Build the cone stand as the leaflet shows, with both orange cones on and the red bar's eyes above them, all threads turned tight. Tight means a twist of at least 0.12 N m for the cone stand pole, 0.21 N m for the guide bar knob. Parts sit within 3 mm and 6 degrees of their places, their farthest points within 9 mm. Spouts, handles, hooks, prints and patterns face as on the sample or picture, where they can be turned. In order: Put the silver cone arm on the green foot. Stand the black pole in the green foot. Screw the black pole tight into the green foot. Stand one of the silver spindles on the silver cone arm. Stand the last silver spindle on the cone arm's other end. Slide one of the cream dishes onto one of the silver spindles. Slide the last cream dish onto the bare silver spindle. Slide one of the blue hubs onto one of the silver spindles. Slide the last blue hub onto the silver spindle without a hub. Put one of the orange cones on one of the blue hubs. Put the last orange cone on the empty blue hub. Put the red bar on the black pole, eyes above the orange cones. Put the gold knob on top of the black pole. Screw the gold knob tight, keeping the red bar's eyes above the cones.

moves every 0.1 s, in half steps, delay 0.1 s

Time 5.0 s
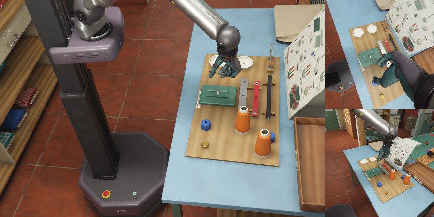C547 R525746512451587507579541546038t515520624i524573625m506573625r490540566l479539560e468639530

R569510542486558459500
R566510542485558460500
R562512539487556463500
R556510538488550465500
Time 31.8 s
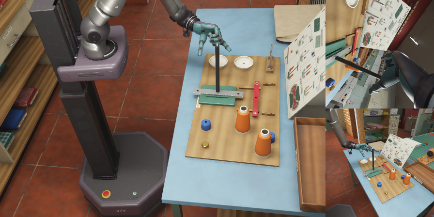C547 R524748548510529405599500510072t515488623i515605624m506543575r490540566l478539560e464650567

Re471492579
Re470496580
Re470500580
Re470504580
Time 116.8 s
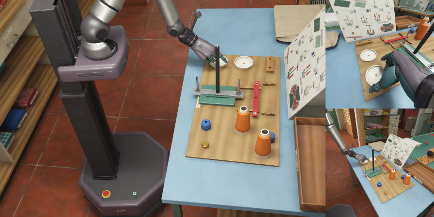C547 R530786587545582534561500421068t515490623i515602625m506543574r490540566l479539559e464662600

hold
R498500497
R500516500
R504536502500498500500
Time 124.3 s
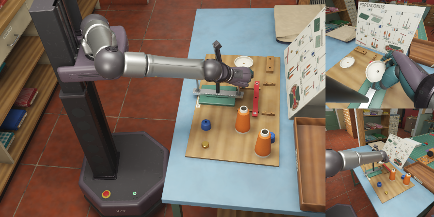C547 R546768528503583556600500496054t515501625i515594626m506545562r490543556l478542551e435697482

R498510501
R498508501
R497506502
hold
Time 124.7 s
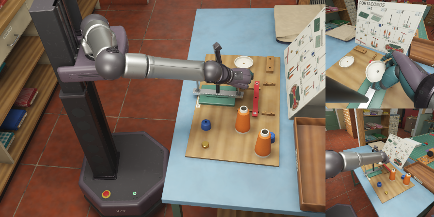C547 R546770528503583556600500496054t515501625i515594626m506545562r490543556l478542551e436698482

hold
hold
R498514501
R498532501
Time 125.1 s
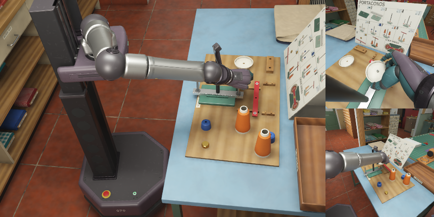C547 R546771528503583556600500496054t515501625i515594626m506545562r490543556l478542551e436698482

R498552501
R498560501
R498562501
R498556501499500498500
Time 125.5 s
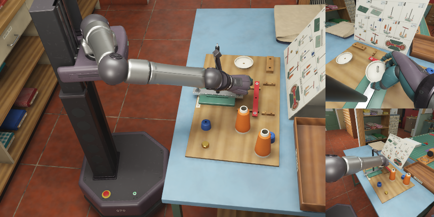C547 R546779528503583556600500496054t515501625i515594626m506545562r490543556l478542551e437703481

R499546503
R498534501
R498520501
hold
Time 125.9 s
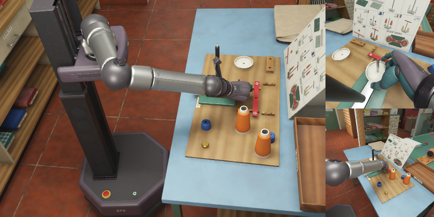C547 R546787528503583556600499496054t515501625i515594626m506545562r490543556l478542551e438709481

hold
hold
Rt500510500i500491501
Rt500503500i500497500
Rt500499500i500501500
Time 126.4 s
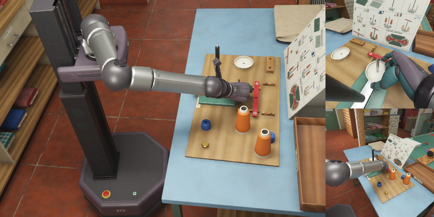C547 R546788528503583556600499496054t515501625i515594626m506545562r490543556l478542551e438709481

Rt500497500i500503500
Rt500495500i500505500
Rt500490499i500508499m500499505r500498503l501498502
Rt500492499i500505499m500498507r500498506l500499503
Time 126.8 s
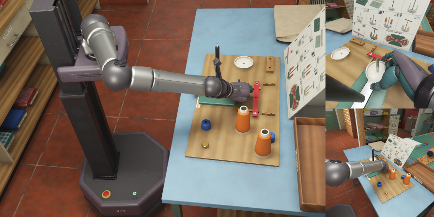C547 R546788528503583556600499496059t515498624i515598625m506545562r490543556l478542551e438709481

Rm500499508r500499504l501498505
Rt500499500m500500506r500500503l500499503
Rm500500505r500500502l501498503
Rl501499503
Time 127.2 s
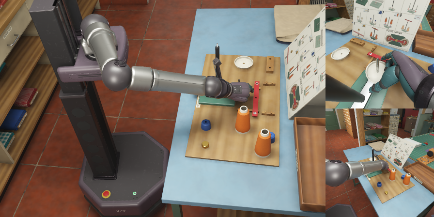C547 R546788528503583556600499496069t515490623i515603624m506544571r490541561l478540556e438709481

Rr500500502
Rm500500501r500500502
Rr500500502l500500501
Rr500500502l500500501
hold
Rr500499501
hold
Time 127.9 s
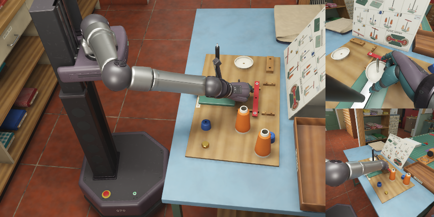C547 R546788528503583556600499496069t515490624i515603624m506543574r490540566l479539559e438709481

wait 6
R499496498
R499478487
R498458471
R496432448e470480493
R495414439500504500500e465470493
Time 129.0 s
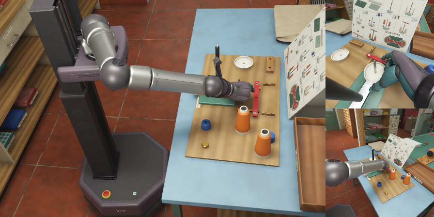C547 R546784525503583556600499496069t515490624i515603624m506543574r490540566l479539559e437708480

R498390471500512500500
R503374517500522500500
R509366560500528500500
R510364581500532500500
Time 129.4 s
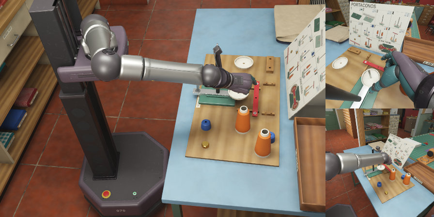C547 R547763523509583555599499485069t515490624i515603624m506543574r490540566l479539559e433690483

R510366588503532501500
R509366591502532499500
R511368594502534499500
R512380596500534500500
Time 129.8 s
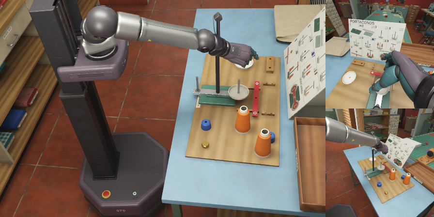C547 R549743535518582554595499469069t515490624i515603624m506543574r490540566l479539559e434668496

R510430588500532500500
R509484575500528500500
R507526564500524500500
R507542557502522499500
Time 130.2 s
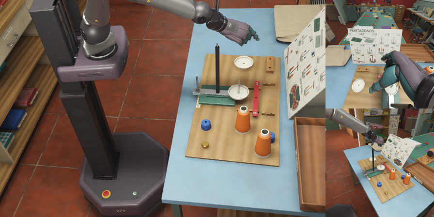C547 R552734550527582550588500453069t515490624i515603624m506543574r490540566l479539559e437646522

R505554553502520499500
R504562549500520500500
R503568547499520498500
R507578552499522498500e567518628
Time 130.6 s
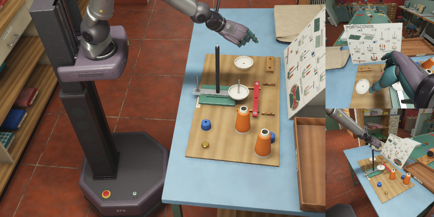C547 R553743559533582547582501443069t515490624i515603624m506543574r490540566l479539559e447642543

R506592560499524498500e574534631
R508608566498526501500e580552641
R508620573498530501500e579570658
R509622575497530499500e571586661
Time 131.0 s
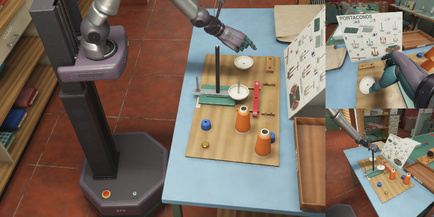C547 R555759569539582543573501432069t515490624i515603624m506543574r490540566l479539559e459647564

R509614567497526499500e558592647
R508602554499520498500
R505590535
R502572518500508500500
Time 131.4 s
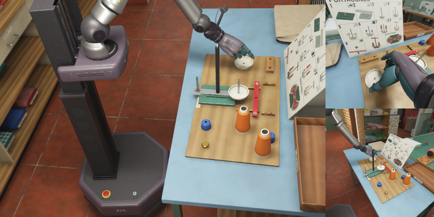C547 R557778579545582536563500422069t515490624i515603624m506543574r490540566l479539559e470661587

R501544506
hold
hold
hold
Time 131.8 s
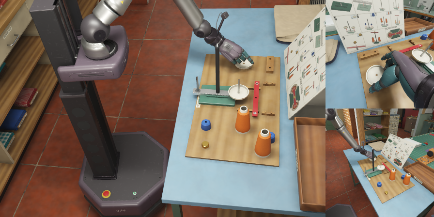C547 R558786581545582535561500421069t515490624i515603624m506543574r490540566l479539559e474668593

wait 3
R498498497
R499498494
hold
R498498497
hold
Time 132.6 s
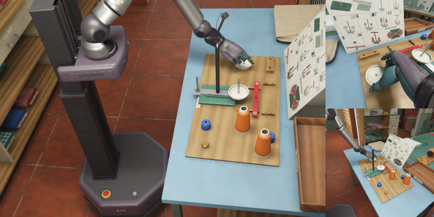C547 R558786581545582535561500421069t515490624i515603624m506543574r490540566l479539559e474668592

hold
R501520502
R505540504
R505550504
R505544504
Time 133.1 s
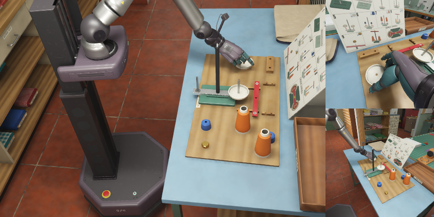C547 R558789581545582535561500421069t515490624i515603624m506543574r490540566l479539559e476670593

R503528501
hold
hold
hold
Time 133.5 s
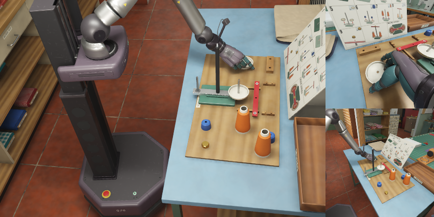C547 R559795582545582535561500421069t515490624i515603624m506543574r490540566l479539559e479675593

hold
Rt500507501i500492501
hold
Rt500506500i500493500
Rt500504500i500495500
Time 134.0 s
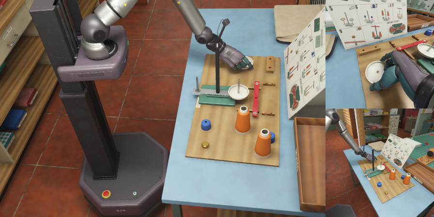C547 R559795582545582535561500421059t515496625i515596625m506543574r490540566l479539559e479675593

Rt500504500i500495500
Rt500501500i500498500
Rt500506501i500494501m500500499
Rt500510501i501490501m500500497r500500497l500501498
Rt500513501i501487501l501500497
Rm500500497r500500497l501501497
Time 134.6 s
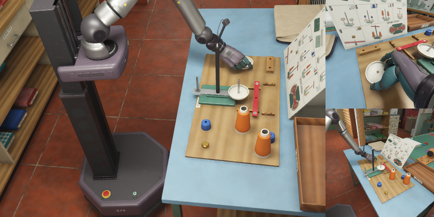C547 R559795582545582535561500421055t515498624i515592625m506543573r490540565l479539559e479675593

Rt501513501m500500497r500500497l501501497
Rm500500497r500500497
Rm500500497l500500498
Rm500500497r500501497l500500498
hold
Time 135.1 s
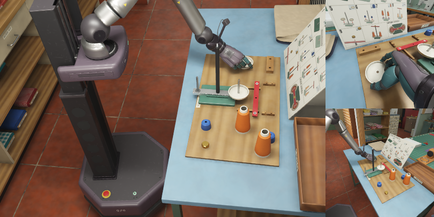C547 R559795582545582535561500421054t515499624i515592625m506544568r490540560l479540554e479675593

Rm500500497r500501497l500501498
R497494499
R496478498
R491460494500504500500m500501498r500501499l500501499
R470444478500516500500
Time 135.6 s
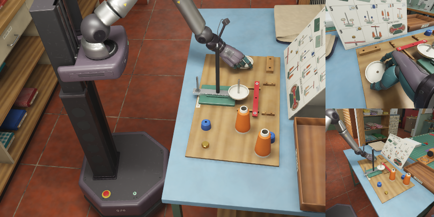C547 R559793582545582535561500421054t515499624i515592625m506544565r490541557l478541552e477673593

R446438463500532500500
R422436447500546500500m500501499r499501499
R411438435500556500500
R412444434500556500500e402502619
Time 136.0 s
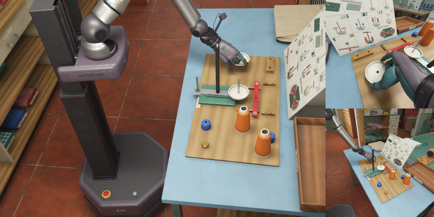C547 R552785576550582528549500413055t515499624i515592625m506545563r490542556l478542551e470668600

R423448444501550497500e421498585
R433454452501544497500e448472523
R431454449501544497500e469442465
R416450437500554500500e474424431
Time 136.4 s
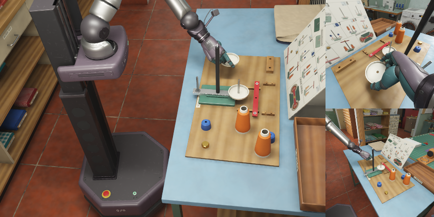C547 R539776567556582512521500402055t515499624i515592625m506545562r489542556l478542551e456665613

R401442427501562502500e468420421
R392438424501568502500e460426424
R392442424501568502500e462438434
R395456426501564502500e472456447
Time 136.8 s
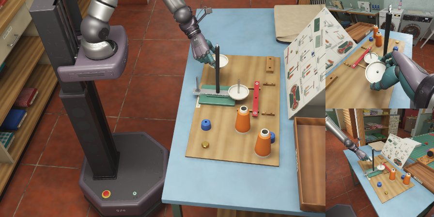C547 R525766555558581494488501401055t515499624i515592625m506545562r489542556l478542551e451652602

R406476431499558503500e485474465
R420498439499548503500e503494482
R437516452500538500500
R462530469
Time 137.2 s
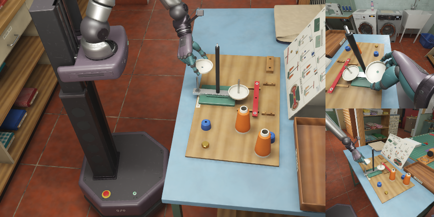C547 R509762543551582475456501410055t515499624i515592625m506545562r489542556l478542551e447647595

R481534484500512500500
R491524494
R496512498
hold
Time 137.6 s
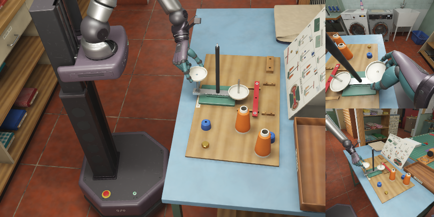C547 R504766539549582470447500415055t515499624i515592625m506545562r489542556l478542551e451650596

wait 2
R499500498
R500500500497500502500
R499502503
R499504503496500500500
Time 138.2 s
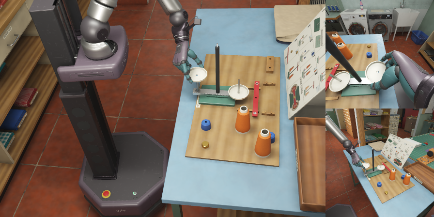C547 R504767539548582469446500416055t515499624i515592625m506545562r489542556l478542551e452650597

R498508501
R499508498
R498510497
R499510498
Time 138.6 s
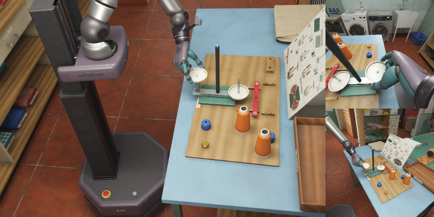C547 R504768539548582468446498416055t515499624i515592625m506545562r489542556l478542551e453652598

R499510498
R499510498
R497508499
hold
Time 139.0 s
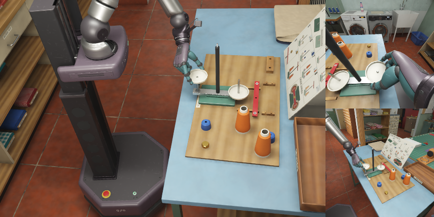C547 R504770539548581468446498416055t515499624i515592625m506545562r489542556l478542551e454653599

R496502498
hold
R498500497
hold
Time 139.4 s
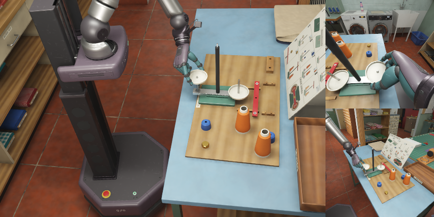C547 R504771539548582468446498416055t515499624i515592625m506545562r489542556l478542551e455654600

R499500498
R497512499
R497528499
R497546499
R496558498
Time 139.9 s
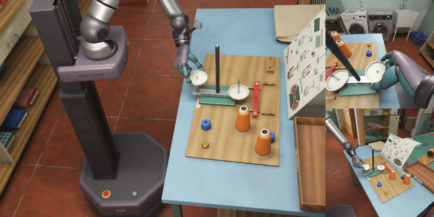C547 R504773539548581468446498416055t515499624i515592625m506545562r489542556l478542551e456656601

R496560498e536554532
R496556498e532552529
R497546499e525544525
R497536499t502513501e519534516
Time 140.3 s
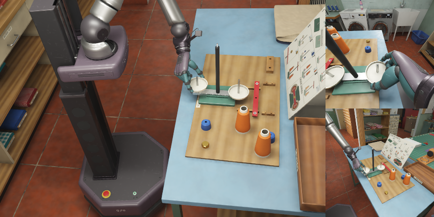C547 R504783539548581467446498416055t515499624i515592625m506545562r489542556l478542551e462664605

R496524498e512522509
Re508512505
hold
R499500498
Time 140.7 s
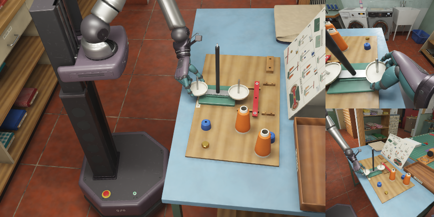C547 R504788539548581468446498416055t516499625i515592625m506545562r489542556l478542551e465669608

hold
hold
Rt500508501i500493501
Rt500501500i500499500
Rt500498500i500502500
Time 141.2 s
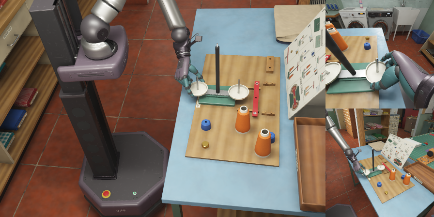C547 R504788539548582468446498416055t516499625i515593625m506545562r489542556l478542551e465669608

Rt500496500i500504500
Rt500492500i500508500m500499502r500499501l500499501
Ri500507500m500499505r501497503l500500503
Rt499497500m500499506r500498506l500499504
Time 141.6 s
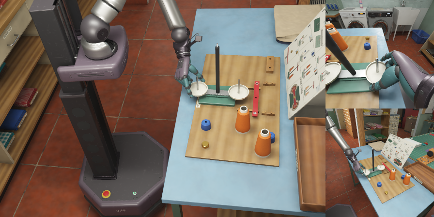C547 R504788539548582468446498416065t516493624i515600625m506545563r490542557l478541552e465669608

Rm500500506r500499505l501497504
Rm500500506l501498504
Rm500500505r500500502l501499504
R496494500r500500502
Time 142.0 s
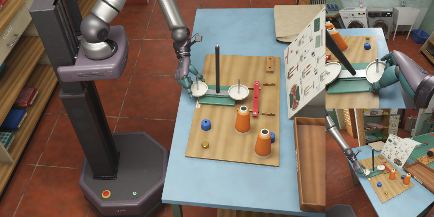C547 R504788539548582468446498416066t515492624i515600625m506544571r490540562l478539557e465669608

R489480505m500500502r500500502
R477466512r500500502l500500501
R462454521r500500502
R451448531
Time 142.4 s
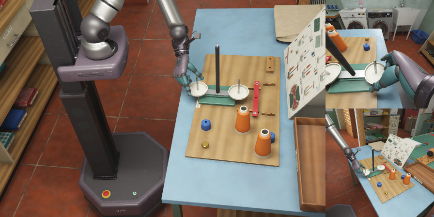C547 R502784541548582468446498416066t515491624i515600625m506544574r490540565l479539559e463666607

R446448534
R450454529e439450493
R467472518e460470496
R484486508e478486499
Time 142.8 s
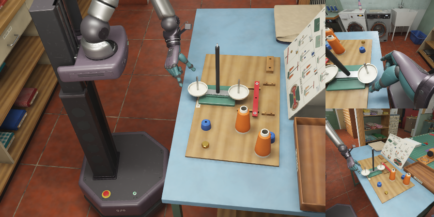C547 R494776546548581468446498416066t515491624i515600625m506544574r490540566l478539559e453657606

Re494496501
hold
hold
R490500469501496497500t500510500i500493500
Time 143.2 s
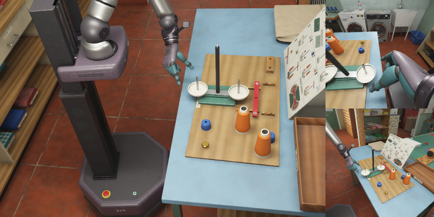C547 R493775547548582468446498416066t515491624i515600625m506544574r490540566l478539559e450655606

R483502435499494494500t500512500i500490500
R474504398496490490500t500511500i500491500e516542542
R472506383495488489500t499510499i500491499e521580576
R478502400496490490500t499502500i500499500e518592583
